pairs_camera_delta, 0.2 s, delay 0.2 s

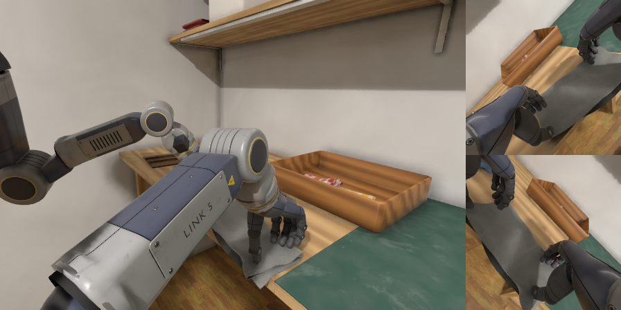R 66 169 462, 1 96 29, 65 -22 73, 52, tips 15 11 124, 21 75 125, 4 79 125, -13 78 121, -27 78 110. L -43 110 611, 2 96 27, -93 12 -35, 41, tips 15 -19 124, 21 -75 126, 4 -75 125, -13 -76 122, -28 -78 109. Base. Camera 1070, 1 -96 -27

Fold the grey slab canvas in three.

R: position x=-8 y=-14 z=-9 rotation rx=+1.8 ry=+0.4 rz=-1.3 grip=+11 thumb thumb_x=+0 thumb_y=-4 thumb_z=+0 index index_x=+0 index_y=+11 index_z=+0 middle middle_x=+0 middle_y=+7 middle_z=+0 ring ring_x=+0 ring_y=+9 ring_z=+1 little little_x=+0 little_y=+8 little_z=+0 | L: position x=-10 y=-4 z=-10 rotation rx=+0.8 ry=+0.5 rz=-1.7 grip=+24 thumb thumb_x=+0 thumb_y=+12 thumb_z=+0 index index_x=+0 index_y=-11 index_z=+0 middle middle_x=+0 middle_y=-12 middle_z=+0 ring ring_x=+0 ring_y=-12 ring_z=+0 little little_x=+0 little_y=-11 little_z=+0
